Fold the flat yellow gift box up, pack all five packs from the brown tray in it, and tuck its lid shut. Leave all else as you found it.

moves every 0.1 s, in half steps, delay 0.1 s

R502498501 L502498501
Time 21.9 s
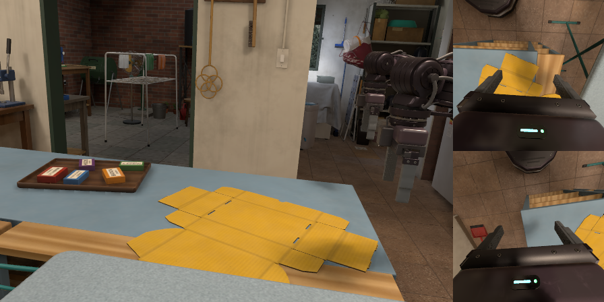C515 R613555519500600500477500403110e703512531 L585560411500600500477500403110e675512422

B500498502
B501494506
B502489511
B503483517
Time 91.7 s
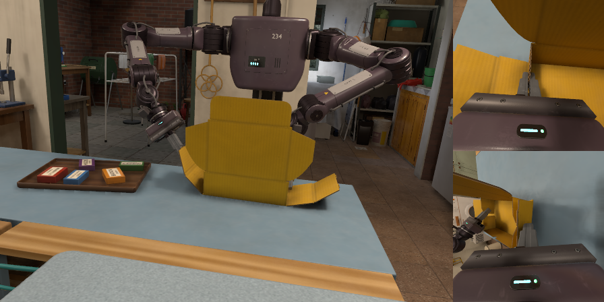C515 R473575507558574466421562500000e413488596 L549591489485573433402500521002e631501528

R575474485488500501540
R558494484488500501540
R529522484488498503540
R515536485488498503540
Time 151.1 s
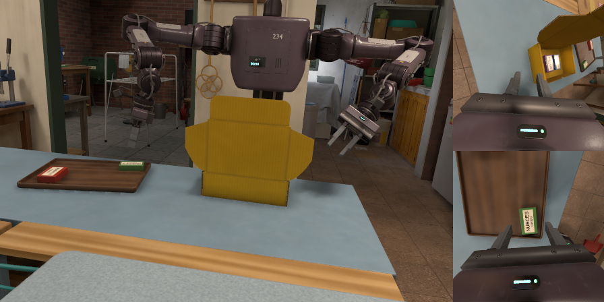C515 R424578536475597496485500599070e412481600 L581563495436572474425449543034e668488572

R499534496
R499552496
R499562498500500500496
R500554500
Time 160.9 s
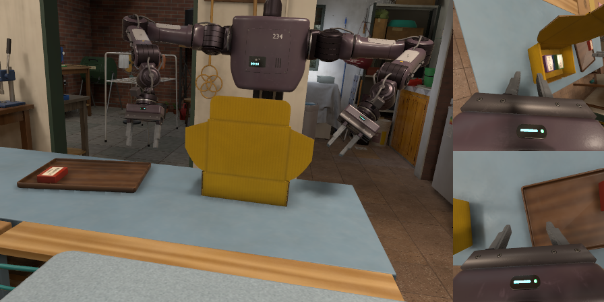C515 R434574515498594466400501509075e411482604 L581562495436572474425449543034e668488572

R391506483496494501500e499504504
R391506483496496501500e500500494
R391504483496496501500
R391504483496496501500
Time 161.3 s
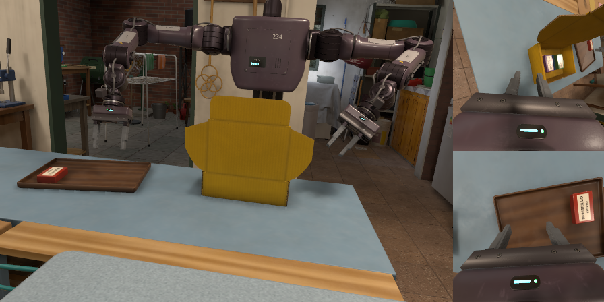C515 R410575511499593463400501505075e411484607 L581562495436572474425449543034e668488572

R391504483496496501500
R396506484496496501500
R404504485496496501500
R420502487496496501500
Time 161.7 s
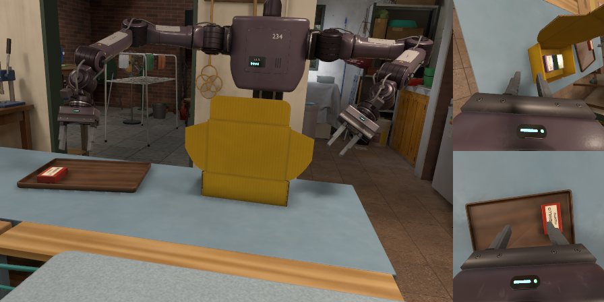C515 R386577507500592461400501502075e412485600 L581563495436572474425450543034e668488572

R442500492
R463500496499500502500
R483498499499500502500
hold
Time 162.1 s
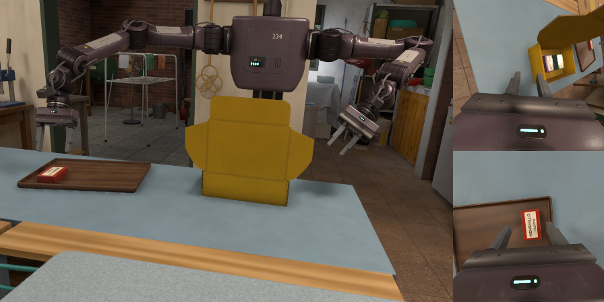C515 R372578505501591459400501499075e414487591 L581563495436572474425450543034e668488572

hold
hold
hold
hold
R505496503
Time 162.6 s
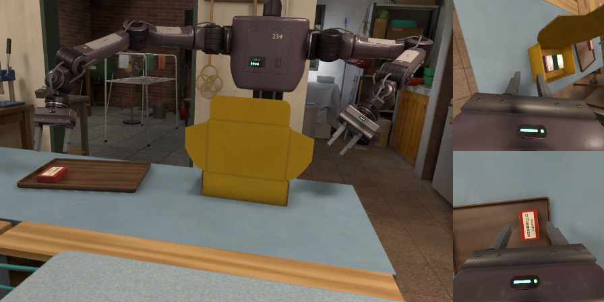C515 R371578505500591459400500499075e414487591 L581563495436572474425450543034e668488572

R507496502
hold
hold
hold
R501516502500498500500
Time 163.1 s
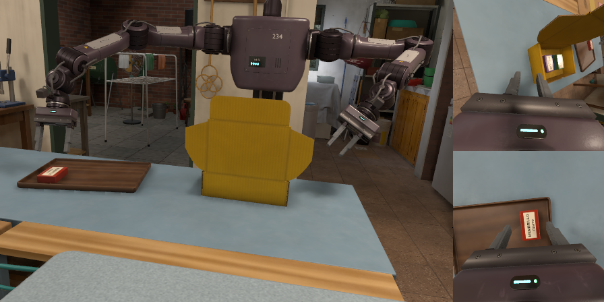C515 R372578505500591459400500499075e414487592 L581563495436572474425449543034e668488572

R501536502
R502554501500498500500
R502564501
R502558501
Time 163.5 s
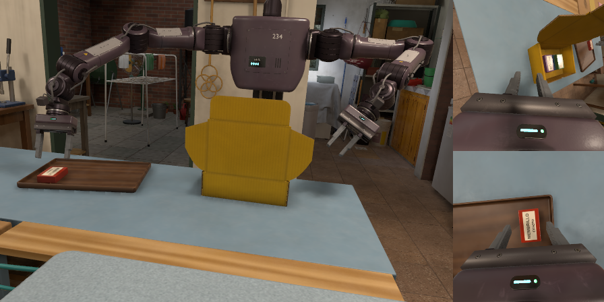C515 R372585505501591459400500498075e415490589 L581563495436572474425450543034e668488572

R501542504
R501528504
R503516503
R502506501
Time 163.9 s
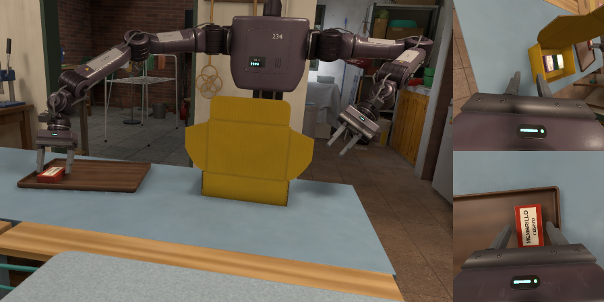C515 R372596505501591459400500498075e418497585 L581563495436572474425450543034e668488572

hold
hold
R501496502500500500497
hold
hold
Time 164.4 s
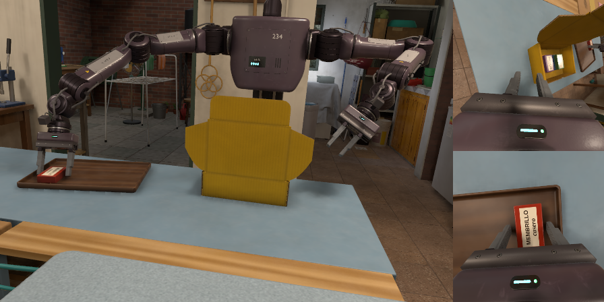C515 R372597505501591459400500498075e418497585 L581563495436572474425449543034e668488572

hold
R502498501500500500497
hold
R503498503500500500497
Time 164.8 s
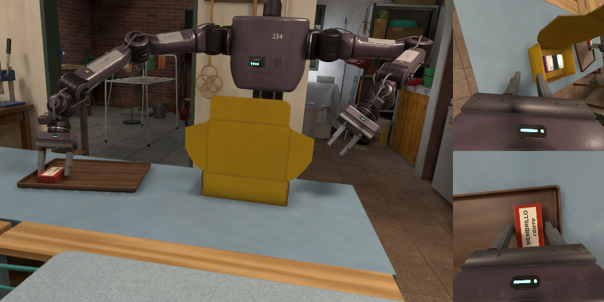C515 R372597505501591459400500498069e418497585 L581563495436572474425449543034e668488572

hold
R501496502498500501497
hold
R501498504500500500497
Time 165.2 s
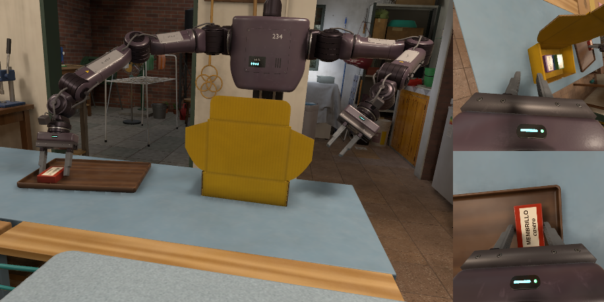C515 R372597505501591459400500498063e418497585 L581563495436572474425449543034e668488572

hold
R502498501500500500497
R502498501
R502498501500500500497
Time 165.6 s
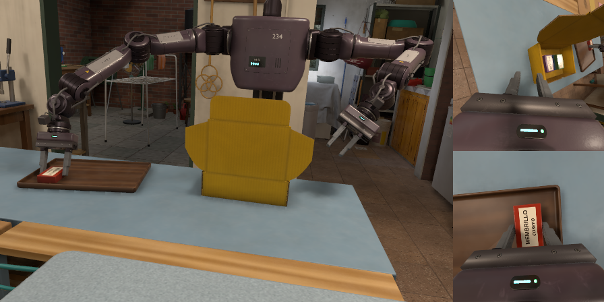C515 R372597505501591459400501498057e418497585 L581563495436572474425449543034e668488572

hold
R503498503500500500497
hold
R501498502500500500497
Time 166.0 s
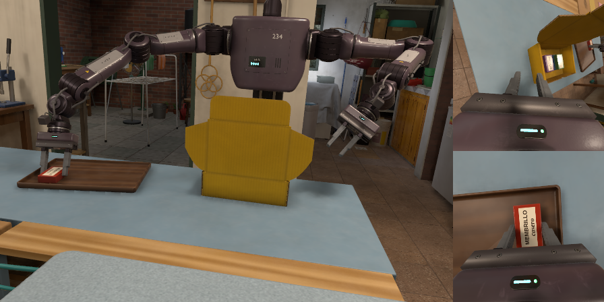C515 R372597505501591459400500498054e418497585 L581563495436572474425449543034e668488572

hold
hold
R503488503
R503478503
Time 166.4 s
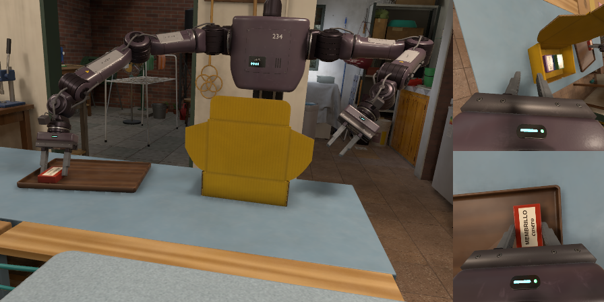C515 R372597505501591459400500498054e418498585 L581563495436572474425449543034e668488572

R505462503
R514450504
R533446507
R555452511500502500500e483458544
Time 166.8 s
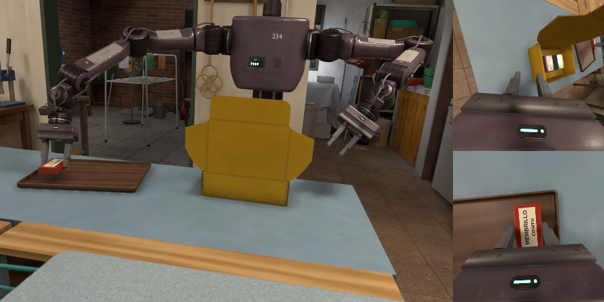C515 R373589505501591459400500498054e416493589 L581563495436572474425450543034e668488572

R577462516500504500500e484468552
R594472517500504500500
R605478518500504500500
R612482520500506500500
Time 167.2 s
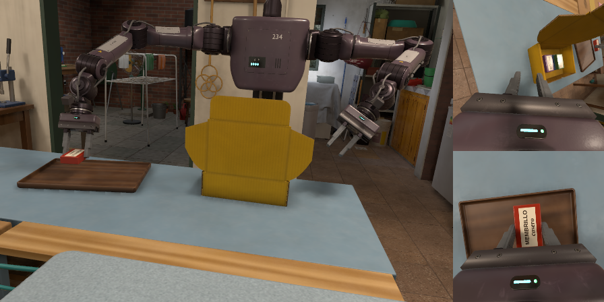C515 R391582508499591459400500501054e412486601 L581563495436572474425449543034e668488572

R612482520
R612484520499504498500
R612484520499506498500
R612482520
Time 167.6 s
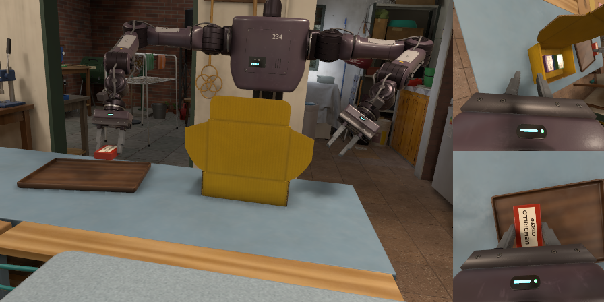C515 R415578512498591459400500505054e411486609 L581563495436572474425449543034e668488572

R610482521500504500500e502492485
R610484521500506500500e503488472
R609484519
R609486519502504499500
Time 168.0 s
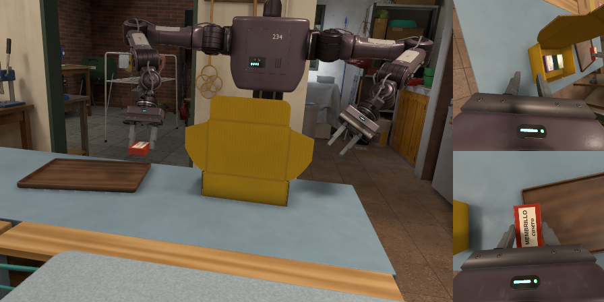C515 R440575516496591459400500509054e411485608 L581563495436572474425449543034e668488572

R610486513501506498500
R609488505499506498500
R609494494500504500500e535490395
R608500484500504500500e550490382
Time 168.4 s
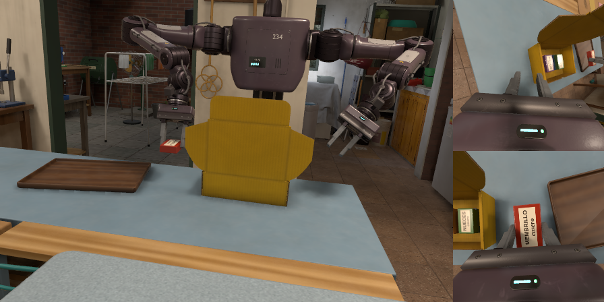C515 R464572517495591460401500513054e414483595 L581563495436572474425449543034e668488572

R608502478500506500500e564492386
R607502474499506498500e574498388
R607502474499506498500e585504395
R605502475e592504406
